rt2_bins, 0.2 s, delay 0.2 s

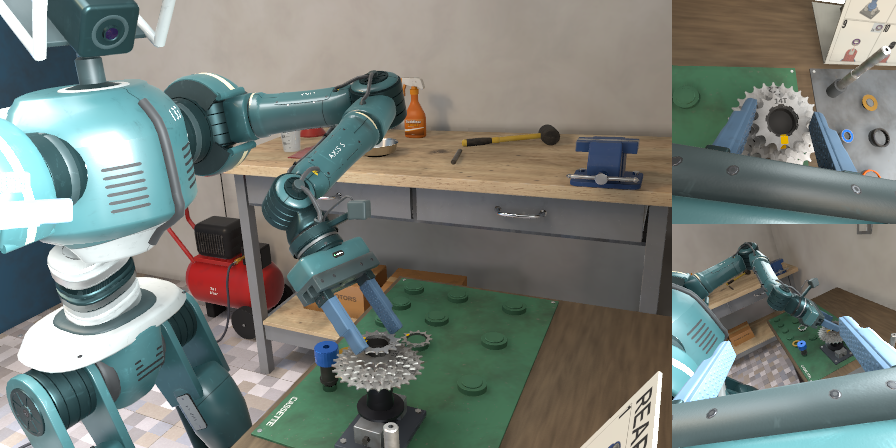R 266 -289 389, 32 93 -19, 94 -34 -6, 110. L 487 -32 149, 68 -22 -70, -27 -96 5, 56. Base. Camera 792 -633 536, -47 82 -33, 88 48 -7

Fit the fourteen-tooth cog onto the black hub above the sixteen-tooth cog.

0 128 128 128 128 128 128 0 128 128 125 130 127 128 144 128 128 128
